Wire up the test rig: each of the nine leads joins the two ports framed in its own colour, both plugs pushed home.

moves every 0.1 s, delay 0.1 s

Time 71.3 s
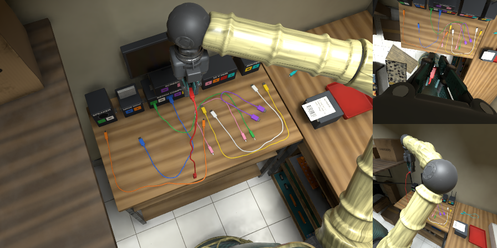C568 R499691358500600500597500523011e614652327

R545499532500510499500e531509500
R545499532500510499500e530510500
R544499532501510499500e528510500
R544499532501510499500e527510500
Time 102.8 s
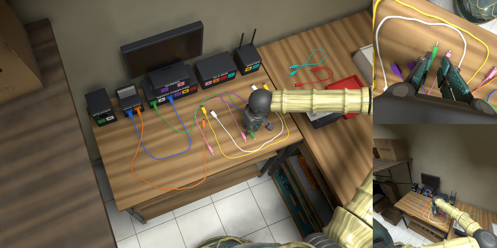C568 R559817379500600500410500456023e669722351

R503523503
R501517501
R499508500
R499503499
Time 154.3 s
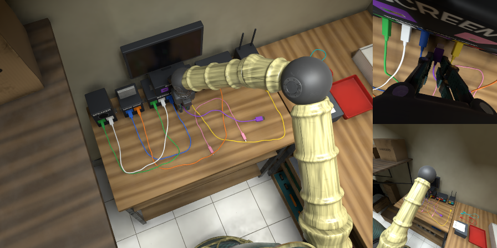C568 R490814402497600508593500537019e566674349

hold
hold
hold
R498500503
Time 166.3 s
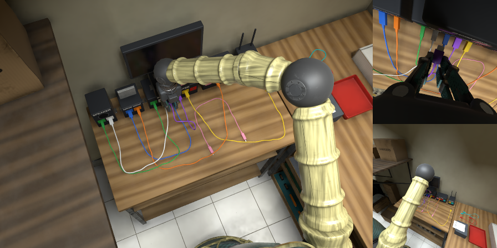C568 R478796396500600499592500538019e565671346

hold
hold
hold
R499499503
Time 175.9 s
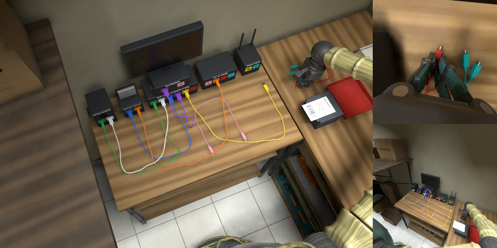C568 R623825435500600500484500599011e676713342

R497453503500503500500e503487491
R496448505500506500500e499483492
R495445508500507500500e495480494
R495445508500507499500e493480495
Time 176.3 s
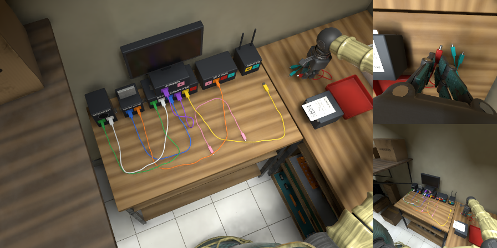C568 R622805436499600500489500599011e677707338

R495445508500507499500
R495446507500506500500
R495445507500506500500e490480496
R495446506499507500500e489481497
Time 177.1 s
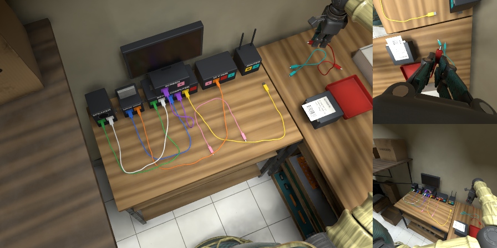C568 R619758443500600500512500599011e669690334

R495445505500508500500e483481499
R494446505500508499500e482483500
R495446505500508499500
R495446505500508500500
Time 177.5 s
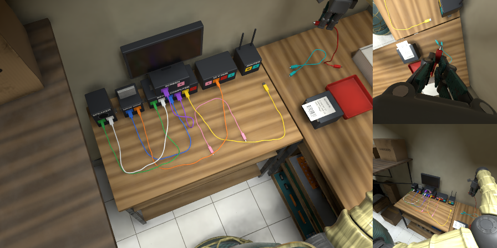C568 R617735445500600500524500597011e662681333

R493445505500509500500
R490449503500510499500e475483502
R478467497500513499500e479485500
R467489491500515499500e484487497
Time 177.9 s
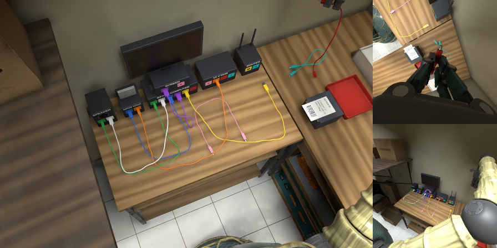C568 R613712447500600500538500592011e651673333

R464513487500514500500
R466531485500511500500
R468542484500509501500
R468543484500508501500
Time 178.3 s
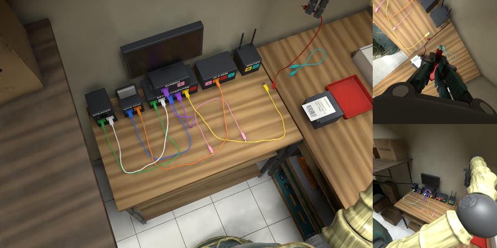C568 R598720441501600500555500583011e647668332

R467542484500508500500e499501501
R467541484500508500500
R468541484500509501500
R469542484500509501500
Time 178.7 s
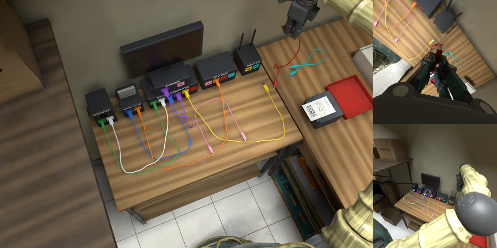C568 R584738435501600500565499576011e646668332

R470542484500508500500e491501507
R470542484500508500500
R471543483500508501500
R471542482500508501500
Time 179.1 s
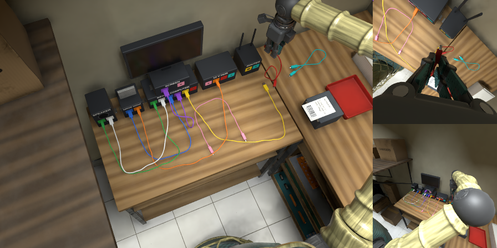C568 R571757428501600500574499567011e641668334

R472542482500508500500e483501510
R472543482500508500500
R473544482500509501500
R474542482500509501500
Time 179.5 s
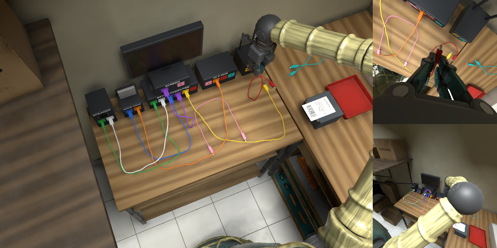C568 R557778419500600500583500556011e630667340

R478543479500508500500e478503511
R482545476500508500500e480504510
R488545475500509501500e481503509
R491544478500509501500e480504509
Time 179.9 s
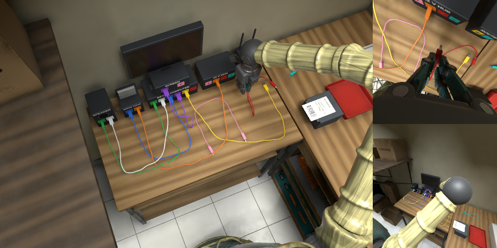C568 R549798410500600500590500544011e620668344

R487536497500506500500e477511516
R482527519500504500500e476519522
R481515533e479521522
R484508534e485520518
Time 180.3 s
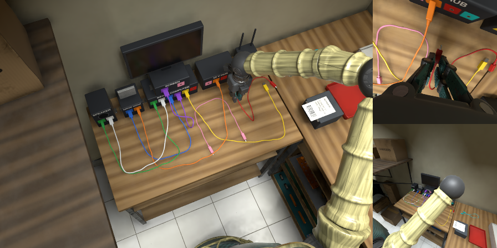C568 R543811415500600499593500538011e610675352

R489507526e489517514
R493511516
R497509508
hold
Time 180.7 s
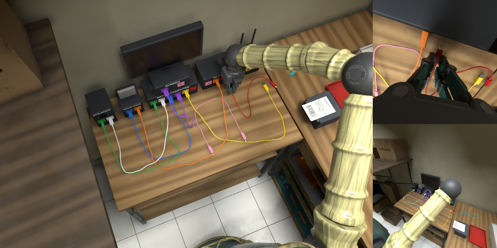C568 R539814423500600499593500538011e607681357

hold
hold
hold
R499500503
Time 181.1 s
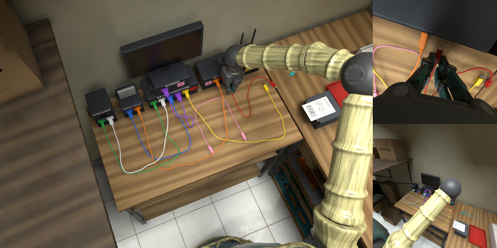C568 R539814423500600500593500538011e606681357

R497499505
R497499506
R497500507
R496500509
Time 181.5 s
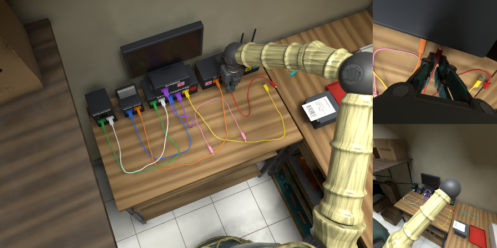C568 R538814426500600500593500538011e605683358

R496500510501501500500
R495500510502500501500
R495500511503500501500
R496499509503500501500
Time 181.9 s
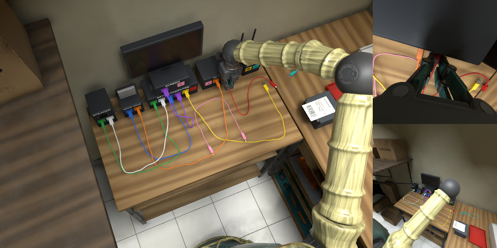C568 R537815428500600500593500537011e603684359

hold
R499499504501500501500
R500499500500500500500
R500499499
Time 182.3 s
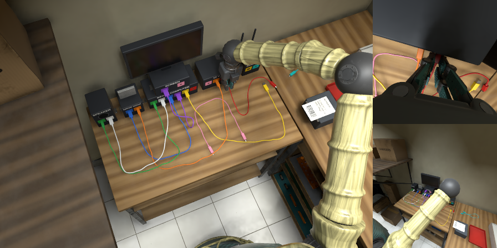C568 R537815428500600500593500537011e604684359

hold
hold
R499499499500500500510
R499499499500500500507
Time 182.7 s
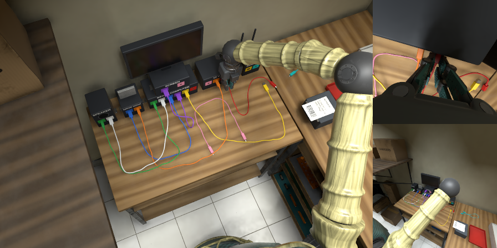C568 R537815428500600500593500537011e603683359

hold
hold
R501495500e506501500
R501487498e508496496
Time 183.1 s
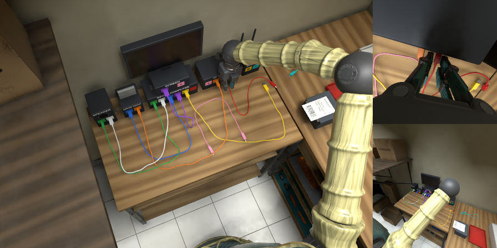C568 R537814428500600500593500537018e603683359

R503484491500498500500e509490492
R506488481500494500500
R508494476500484500503
R507497477500468500500
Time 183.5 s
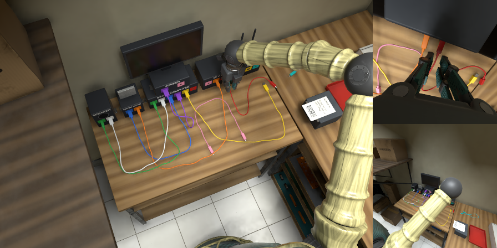C568 R539809422500600500590500544018e608680356

R505500478499457500500e530508500
R504500478499454500500e532511501
R504500478500453500500e530511500
R504499478500454500500e528511500
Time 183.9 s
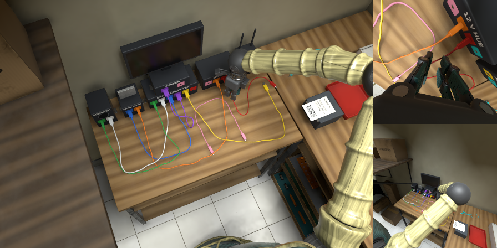C568 R542809413500600500547500588021e619681355

R504500478499454500500e527512500
R505500478499454500500e526512499
R505500478500453500500e525512498
R505499478500453500500e524512498
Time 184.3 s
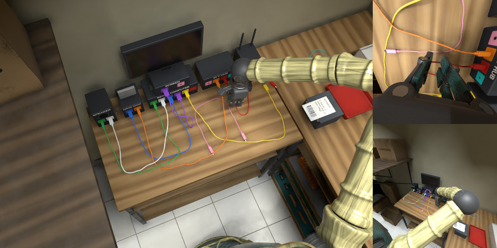C568 R544809403500600500479500598021e631686354

R504500478499454500500e522512499
R504500478499454500500e521512499
R504500478500454500500e521512498
R504500477500453500500e520512497
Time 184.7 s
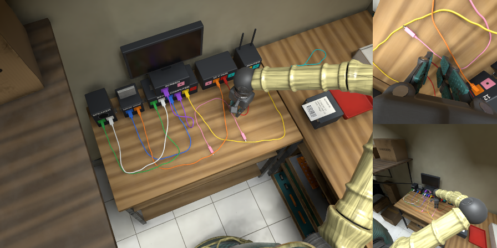C568 R546809394500600500421500561021e641691353

R504500478499454500500e517512498
R504500479499454500500e517511498
R505502479499455500500e516511498
R504504480499459500500e514511499
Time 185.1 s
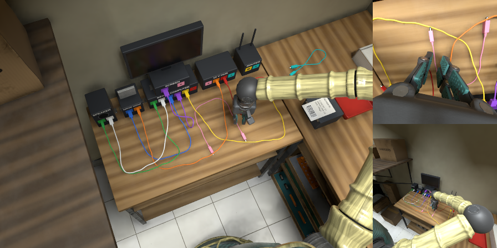C568 R548809384500600500400500496021e649696352

R503511482500470500500
R503521482500486500500
R503521486
R501510493
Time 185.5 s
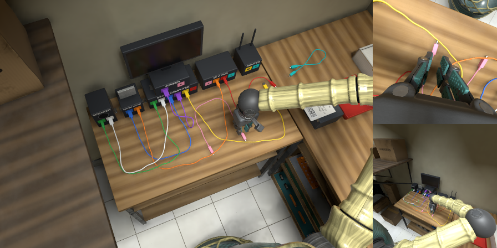C568 R549816376500600500408500461021e652700353

hold
hold
hold
hold
R504511502
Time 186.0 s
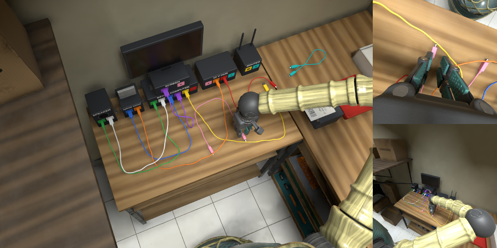C568 R550816376500600500408500462021e652700353

R507522504500501500500
R505523503e501513506
R502517501500501500500
R500509499
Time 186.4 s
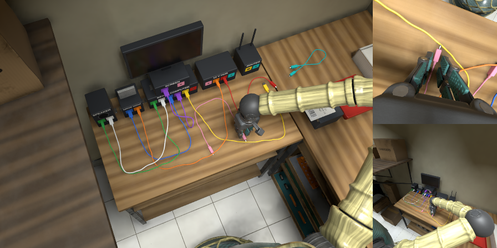C568 R552825377500600500407500463021e652705355

hold
hold
hold
R500501500500500500490
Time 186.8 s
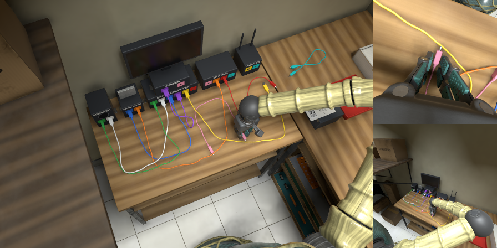C568 R552826377500600500407500463021e652705355

R500501500500500500490
R499501499499500500485
hold
hold
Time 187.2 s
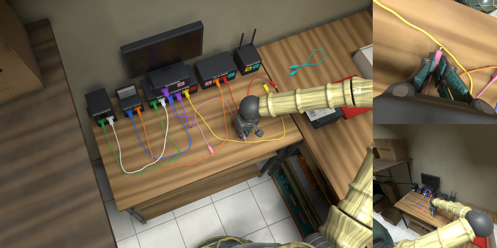C568 R552826377500600500407500463011e652705355

hold
hold
hold
R498485501
R495471502500503500500
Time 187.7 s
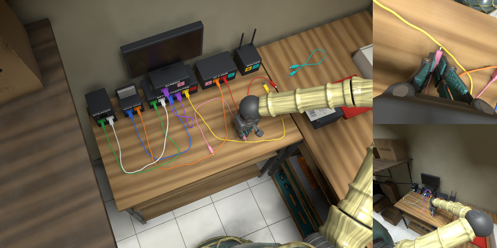C568 R551824377500600500407500463011e652704355

R491467504500519500500e498483493
R487471506500536499500e490481496
R484473509500544499500e483478497
R483475510500546499500e480477497
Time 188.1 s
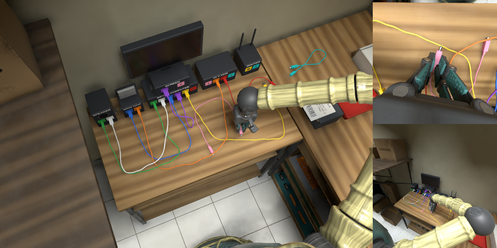C568 R546811380500600500400500507011e648696352

R482479511500546500500e477477498
R481484512501546500500e475478499
R482489514501546500500e473480499
R483493514500546500500e472482499
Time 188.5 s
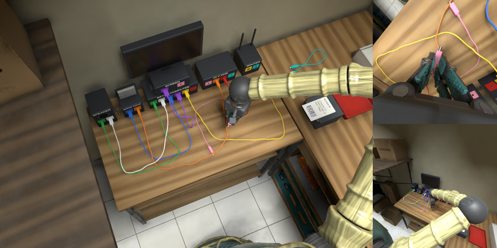C568 R540804384500600500422500563011e641688352

R484496514500547500500e471483500
R484498515501546500500e469484500
R485499516501546500500e469484499
R487501516500547500500e468486499
